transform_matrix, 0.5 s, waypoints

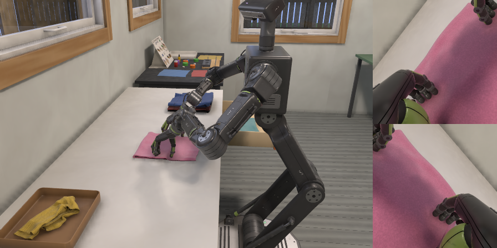R 443 -113 823, 2 -5 -100, 98 21 1, 70, tips 15 4 124, 21 89 126, 4 89 125, -13 90 122, -28 92 108. L 452 97 821, 2 7 -100, -95 31 0, 52, tips 15 -17 125, 21 -84 126, 4 -84 125, -12 -83 122, -26 -82 111. Base. Camera 191 1458 1534, 11 -92 -38, -99 -12 0
right matrix: -0.213 0.977 0.018 0.443 0.976 0.214 -0.051 -0.113 -0.054 0.007 -0.999 0.823; gripper: 0.070; thumb: 0.015 0.004 0.124; index: 0.021 0.089 0.126; middle: 0.004 0.089 0.125; ring: -0.013 0.090 0.122; little: -0.028 0.092 0.108
left matrix: -0.308 -0.951 0.020 0.452 -0.949 0.309 0.065 0.097 -0.068 0.001 -0.998 0.821; gripper: 0.052; thumb: 0.015 -0.017 0.125; index: 0.021 -0.084 0.126; middle: 0.004 -0.084 0.125; ring: -0.012 -0.083 0.122; little: -0.026 -0.082 0.111
base: 0.000 0.000 0.000

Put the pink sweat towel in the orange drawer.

right matrix: -0.213 0.977 0.018 0.444 0.976 0.213 -0.051 -0.113 -0.054 0.006 -0.999 0.817; little: -0.028 0.091 0.108
left matrix: -0.308 -0.951 0.017 0.451 -0.949 0.309 0.067 0.098 -0.069 0.004 -0.998 0.815; gripper: 0.073; thumb: 0.015 -0.004 0.125; index: 0.021 -0.093 0.125; middle: 0.004 -0.092 0.125; ring: -0.012 -0.090 0.122; little: -0.027 -0.090 0.109
